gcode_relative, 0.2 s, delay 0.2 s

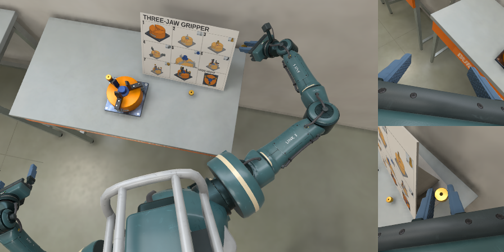R 469 -632 191, 73 19 -65, 25 -97 0, 25. L 488 384 239, 74 -6 -67, -8 -100 0, 110. Base. Camera 108 -102 1079, 22 -14 -97, -56 -83 -1

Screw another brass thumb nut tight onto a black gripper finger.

T1 G91 G1 X12.1 Y36.9 Z18.0 A0.0 B0.0 C0.0 S0.0
